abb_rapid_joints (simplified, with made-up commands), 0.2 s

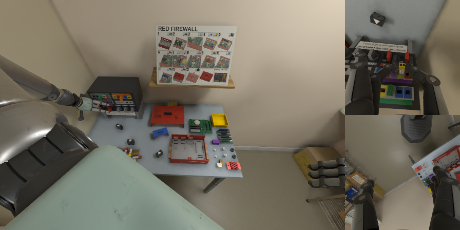R joints 152 53 -126 131 -81 37 70, 384 -270 1329, 0 0 -100, 0 100 0, 126, tips 0 -75 145, 23 74 147, 0 74 147, -23 74 147. L joints 0 116 -73 96 9 3 39, 301 767 1063, 44 25 -86, -53 85 -2, 10, tips 0 14 144, 23 -86 142, 0 -14 146, -23 -82 144. Torso joints 933. Base. Camera 117 45 1656, 53 36 -76, 56 -83 0
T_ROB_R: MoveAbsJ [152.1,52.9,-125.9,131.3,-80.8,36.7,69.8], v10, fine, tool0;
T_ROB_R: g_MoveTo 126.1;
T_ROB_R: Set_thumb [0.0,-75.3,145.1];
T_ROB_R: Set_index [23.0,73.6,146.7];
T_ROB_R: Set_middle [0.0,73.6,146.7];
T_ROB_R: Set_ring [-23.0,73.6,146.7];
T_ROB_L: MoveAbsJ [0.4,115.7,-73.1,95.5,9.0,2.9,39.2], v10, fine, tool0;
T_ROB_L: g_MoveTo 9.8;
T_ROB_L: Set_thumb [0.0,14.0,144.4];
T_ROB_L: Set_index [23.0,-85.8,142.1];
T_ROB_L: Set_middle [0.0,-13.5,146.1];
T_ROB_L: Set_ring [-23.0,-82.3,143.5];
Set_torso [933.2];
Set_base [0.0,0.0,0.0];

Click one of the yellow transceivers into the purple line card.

T_ROB_L: MoveAbsJ [0.7,114.9,-73.6,94.4,10.2,4.0,39.2], v30, fine, tool0;
T_ROB_L: g_MoveTo 0.0;
T_ROB_L: Set_thumb [0.0,3.6,140.7];
T_ROB_L: Set_index [23.0,-89.2,139.6];
T_ROB_L: Set_middle [0.0,1.7,139.8];
T_ROB_L: Set_ring [-23.0,-81.9,143.7];
Set_base [-0.1,0.1,0.0];
